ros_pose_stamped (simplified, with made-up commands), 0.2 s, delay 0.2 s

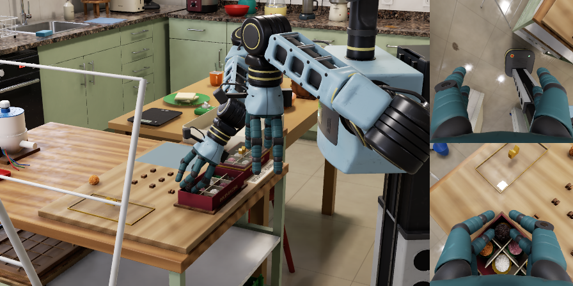R 439 -138 80, 55 15 -82, 26 -96 0, 22, tips 18 -18 131, 19 20 131, -19 21 131, -19 -18 131. L 302 279 313, 0 0 -100, 0 -100 0, 112, tips 19 66 131, 19 -66 131, -19 -66 131, -19 66 131. Base. Camera 447 1339 708, -5 -94 -33, -100 5 0
right_pose: {position: {x: 0.4388, y: -0.1377, z: 0.0798}, orientation: {x: -0.946, y: -0.128, z: -0.296, w: 0.039}}
right_gripper: {position: 0.0220}
right_thumb: {thumb_x: 0.0185, thumb_y: -0.0183, thumb_z: 0.1312}
right_index: {index_x: 0.0186, index_y: 0.0199, index_z: 0.1315}
right_middle: {middle_x: -0.0186, middle_y: 0.0210, middle_z: 0.1309}
right_ring: {ring_x: -0.0186, ring_y: -0.0183, ring_z: 0.1311}
left_pose: {position: {x: 0.3020, y: 0.2793, z: 0.3129}, orientation: {x: 1.000, y: 0.000, z: -0.001, w: 0.001}}
left_gripper: {position: 0.1117}
left_thumb: {thumb_x: 0.0186, thumb_y: 0.0661, thumb_z: 0.1310}
left_index: {index_x: 0.0186, index_y: -0.0661, index_z: 0.1310}
left_middle: {middle_x: -0.0186, middle_y: -0.0661, middle_z: 0.1310}
left_ring: {ring_x: -0.0186, ring_y: 0.0661, ring_z: 0.1310}
base: {forward: 0.0000, left: 0.0000, turn_left: 0.000}

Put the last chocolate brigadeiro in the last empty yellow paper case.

right_pose: {position: {x: 0.4382, y: -0.1373, z: 0.0727}, orientation: {x: -0.946, y: -0.128, z: -0.296, w: 0.040}}
right_gripper: {position: 0.0222}
right_thumb: {thumb_x: 0.0185, thumb_y: -0.0182, thumb_z: 0.1312}
right_index: {index_x: 0.0186, index_y: 0.0198, index_z: 0.1315}
right_middle: {middle_x: -0.0186, middle_y: 0.0108, middle_z: 0.1275}
right_ring: {ring_x: -0.0186, ring_y: -0.0082, ring_z: 0.1276}
left_pose: {position: {x: 0.3019, y: 0.2792, z: 0.3129}, orientation: {x: 1.000, y: 0.000, z: -0.001, w: 0.001}}
